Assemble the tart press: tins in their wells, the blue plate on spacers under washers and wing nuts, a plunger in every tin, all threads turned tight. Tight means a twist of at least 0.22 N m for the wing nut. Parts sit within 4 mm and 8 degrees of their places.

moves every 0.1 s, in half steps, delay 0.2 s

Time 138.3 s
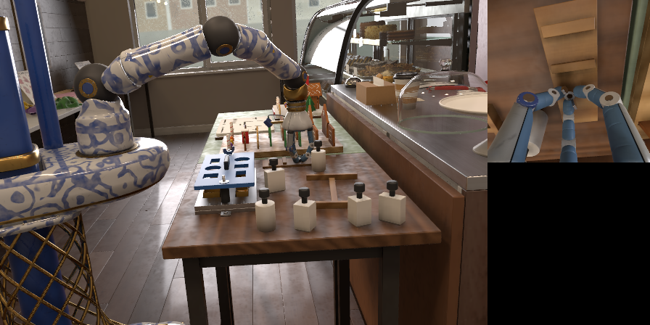C516 R536598591502600499565500576013t500486647i514508647m489506647e484503537

R450454418t500509495i488493493
R446458412i487492493m511493494
R444464408501500503500
R444468408
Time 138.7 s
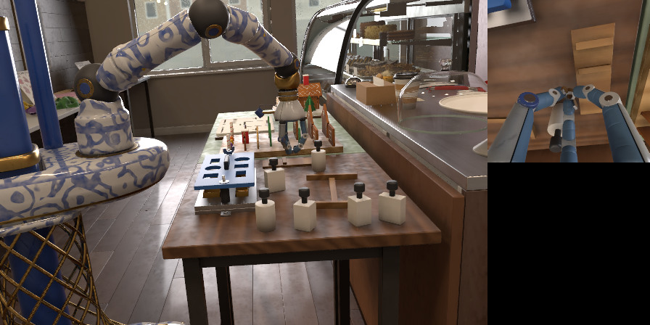C516 R529588579502600499565499576012t500487647i514508647m490506646e478491525

R443472410i487493493
R443474410e433450443
R444474408
R442476407
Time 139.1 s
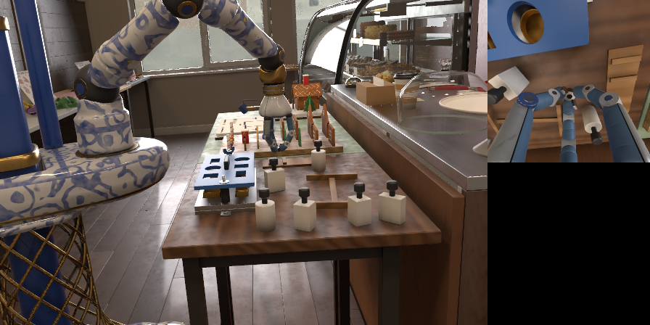C516 R517581561502600499565499576012t500487646i514508646m490506646e466479510

R442480407
R443482406
R443484406501500503500
R444486408
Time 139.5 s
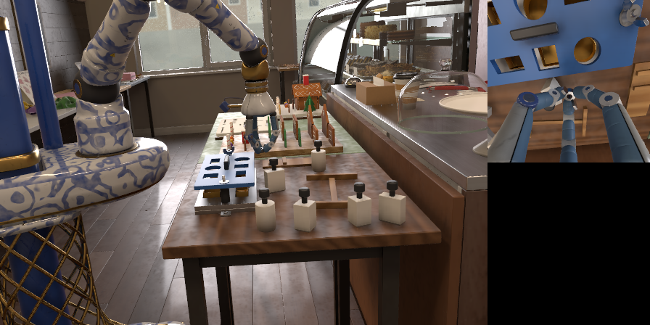C516 R505576542502600499565499576012t500487646i513508646m489506646e450470499

R444490408
R444494408
R449502415
R454508427
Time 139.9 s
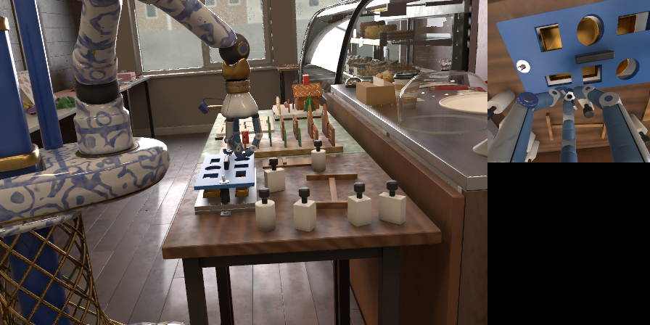C516 R492573522501600500565499576012t500487646i513508646m489506646e432465491

R468516448
R481520468
R491516487
R497508496i488491493m511494494
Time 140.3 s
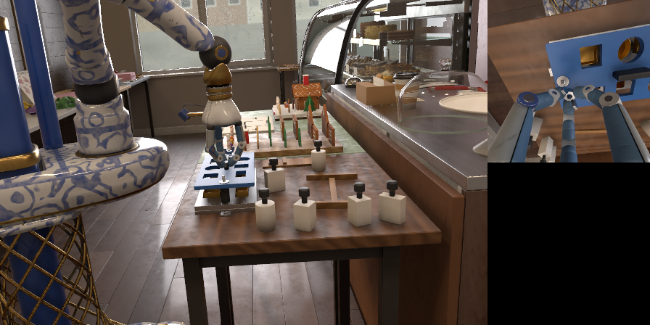C516 R483575507501600500565500576012t500487646i513508646m489506646e420465486

hold
hold
hold
R502502501500508500500
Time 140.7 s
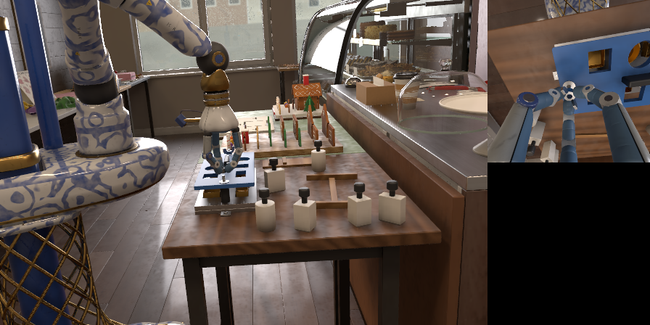C516 R482577506500600500565500576012t500487646i514508646m490506646e420466485

R503506499502514501500
R503508499
R500508500500504500500
R499506502
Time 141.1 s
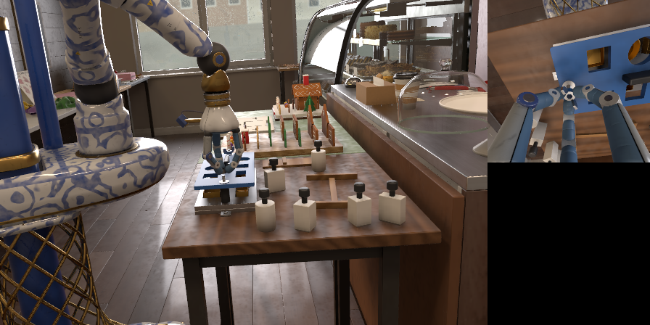C516 R482578506500600500568500573012t500486646i514508646m490506646e421466485

R499506502
hold
R500504500
hold
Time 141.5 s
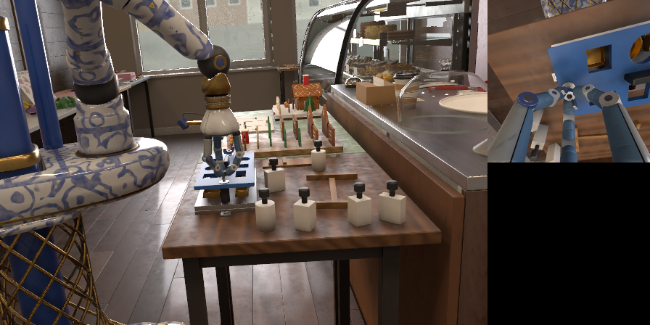C516 R482579506500600500570500572012t500486646i514508646m490506646e422466485

Rt500510495i487493493m510494494
hold
hold
R500502500
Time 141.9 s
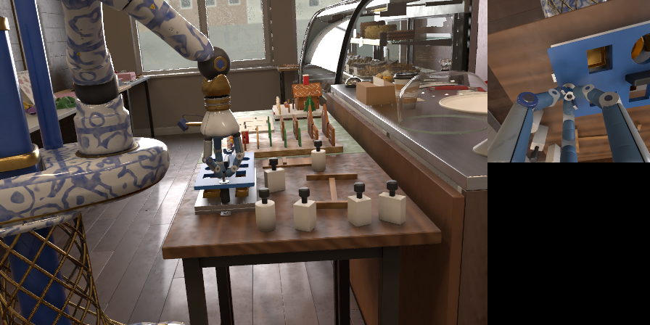C516 R482580506500600500570500572012t500486646i514508646m490506646e422466485

R500506500
R500508500
R502508501500508500500
R500506500500542500500e512488520
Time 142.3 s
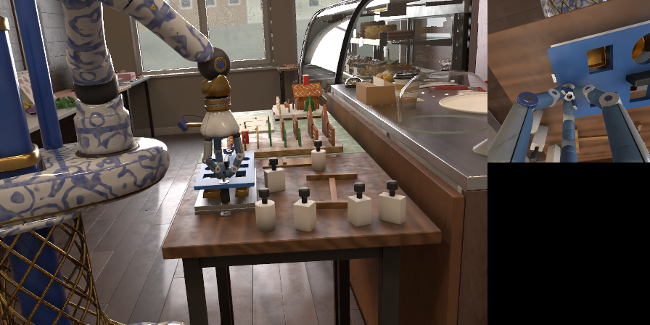C516 R482581506500600500570500572012t500487646i514508646m490506646e422467484

R500502500499582502500
R499500502499602502500
R499502502500606500500
R499502502500608500500
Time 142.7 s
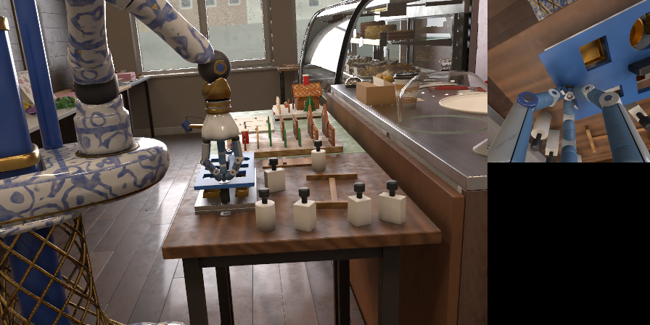C516 R482582505500600500587500549011t500486646i514508646m490506646e424464488

R499500502502608501500
R499500502502608501500
R501502503500608500500e509490522
R500502504499608502500e505498507
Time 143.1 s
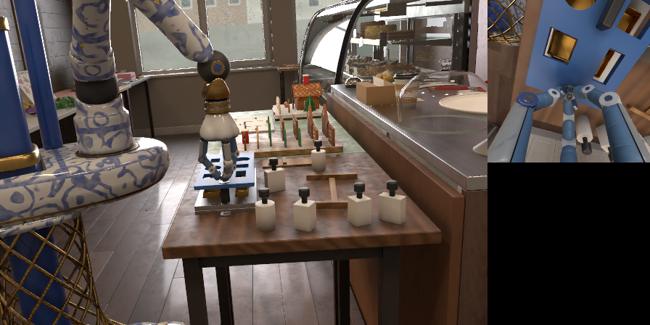C516 R482582505500600500597500475011t500486646i513508646m490506646e427460495

R501500503499600502500e501500498
R501496503500564500500
R501494503500526500500
R502494501
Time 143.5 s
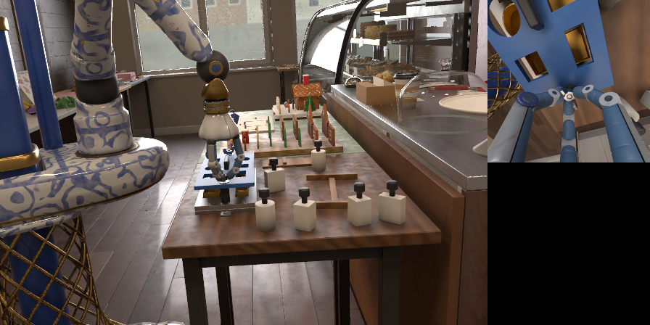C516 R481582506500600500553500415011t500486646i513508646m490506646e428458498

R504494502
hold
hold
R502498501t500505498i494496497m505497498
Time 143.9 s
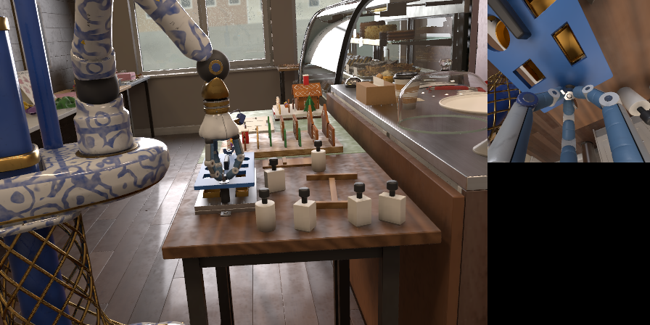C516 R481581506500600500543500410012t500486646i513508646m490506646e428458499

R502500501t500501500i500499500m501500500
Rt500499500i501500500m499501500
R504498502t500498500i501501500m499501500
Rt500498499i501501499m498501499
R503496499t500497499i502502499m498501499
R505494496t500491500i507504500m491506500
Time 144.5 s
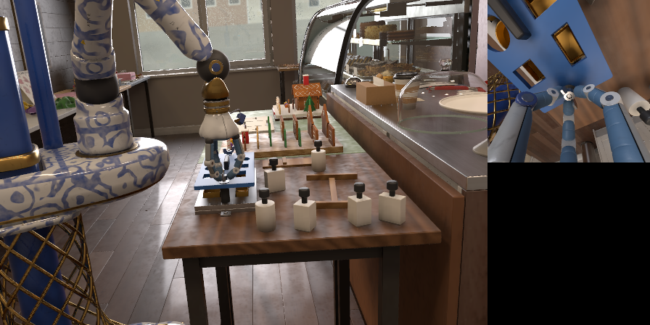C516 R481581506500600500543500410016t500484647i515509647m487507647e428458499

R505494494498498499500t500484500i512507501m487508500
R505496494t500481499i512506500m486508500
R505496494t500486499i508504500m491505500
R505498491t500497500
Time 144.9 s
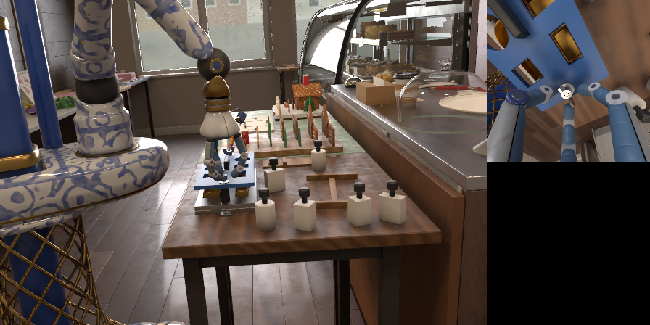C516 R482580505500600500544499410038t500472646i523514647m478513646e427458499

R505498491t500503501
hold
R501500498498500499500
Rt500502500
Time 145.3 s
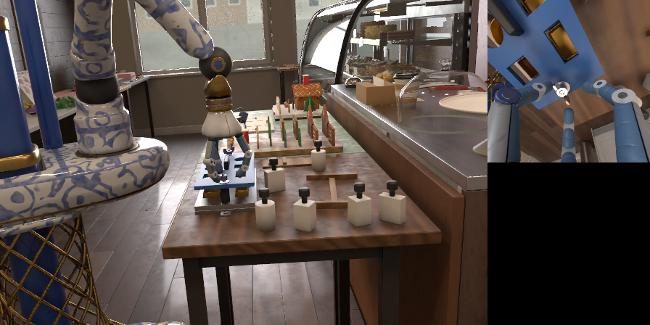C516 R483580503500600499544499410051t500465646i528516646m472516646e427458498

hold
R504500500
R518500500500502500500t500502500
R533502497
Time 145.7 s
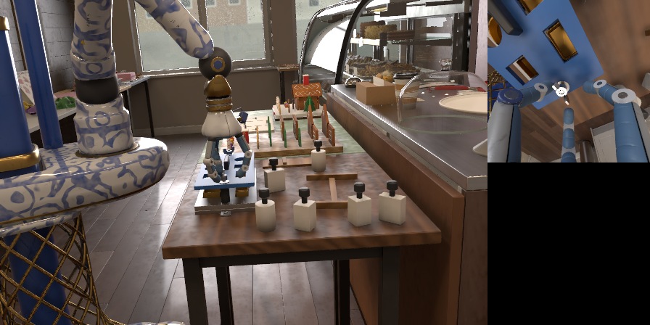C516 R483580503501600499544498410050t500466647i528516646m472516646e427458498

R539502486
R532500472e510524471
R517500462e494524463
R499500457t500503499e484516469
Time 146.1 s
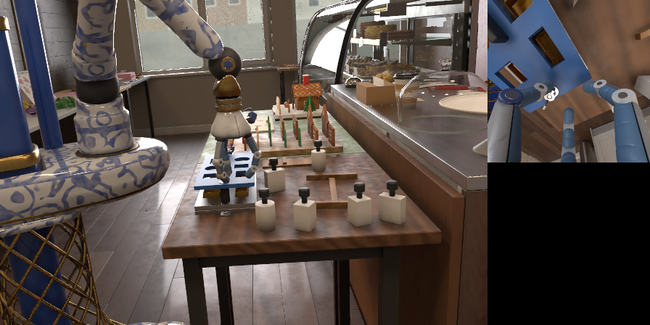C516 R489580501500600499543499410051t500466647i528516646m472516646e430461496

R480500465
R465498476t500504499
R457500492t500503499
R457500509
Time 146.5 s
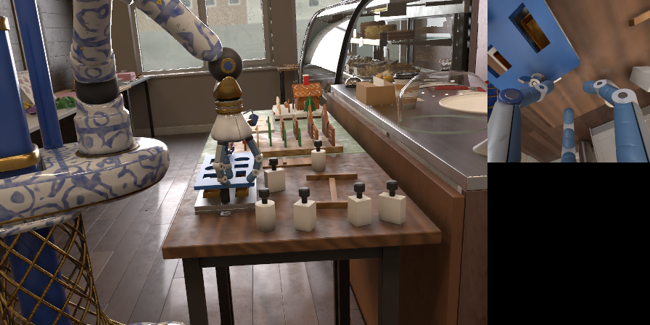C516 R488580494501600499543499410050t500467647i528516646m472516646e428464490

R468500528t500499500
R482500540
R501500543t500496501
R518502539t500495501
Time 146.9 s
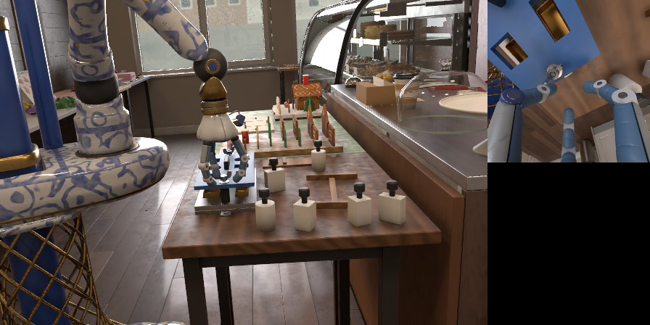C516 R481580496501600499543498410047t500472645i528516646m472516646e423460493

R534502526t500494501
R542500510t500495501
R541500490t500497501
R536500473
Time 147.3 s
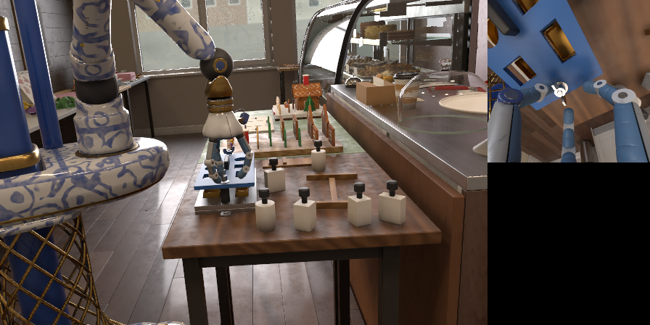C516 R485581503501600499543498410050t500466646i528516646m472516646e427460495

R519500463
R501500458t500503500
R482500461t500505499
R470500471t500506499
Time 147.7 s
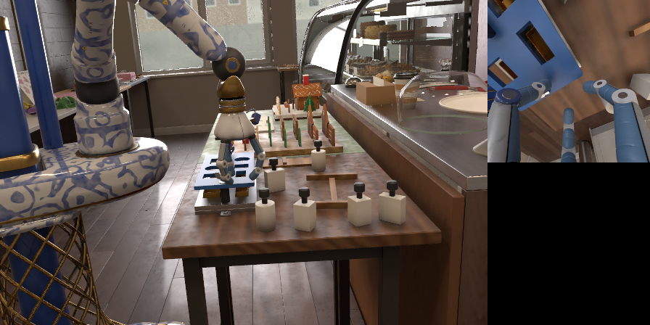C516 R490581498500600499543499410053t500462647i528516646m472516646e430464492

R461500489t500506499
R456500507
R464500527
R476500537
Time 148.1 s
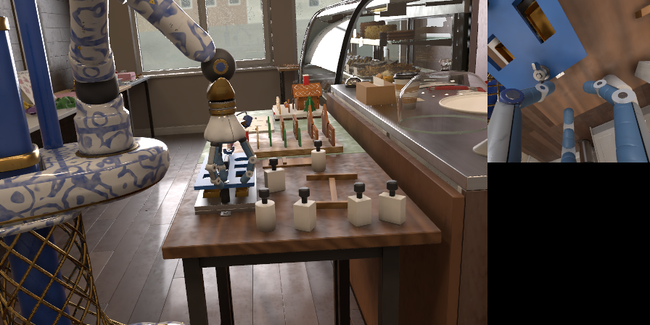C516 R484581493501600499543498410048t500469646i528516646m472516646e425463490

R499500542t500497500
R516500539t500495501
R530502529
R540502514t500495501
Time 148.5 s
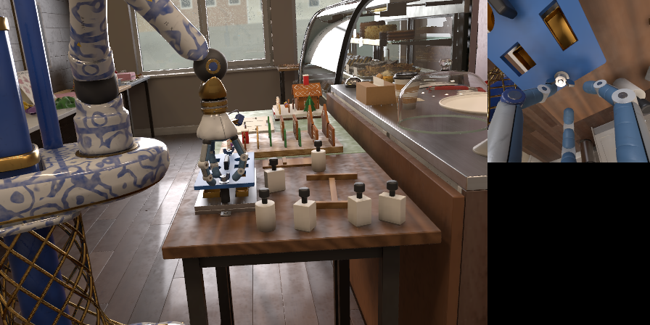C516 R481581500501600498543498410047t500471646i528516646m472516646e424459494

R544500493
R539500477t500499500
R521500464
R504500457t500503500
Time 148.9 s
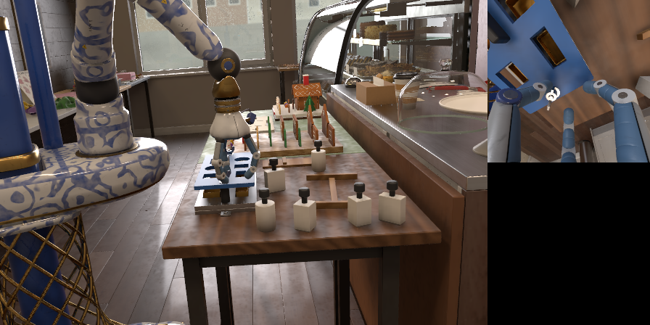C516 R489581502500600499543499410052t500464647i528516646m472516646e429462493

R484500461
R471500469t500505499
R462500487t500505499
R455500504t500504499
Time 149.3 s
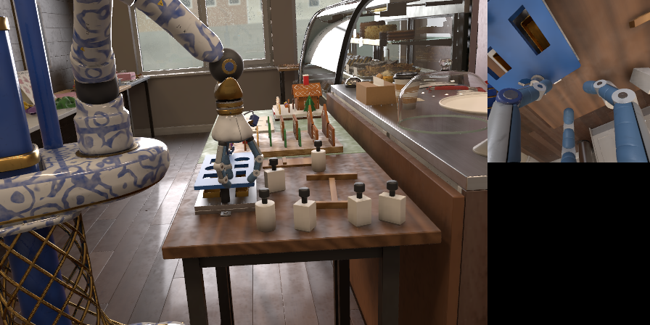C516 R489581494501600499543499410052t500464647i528516646m472516646e428464490

R464500522
R476500535499500502500t500499500
R494500542t500497500
R510500541t500495501
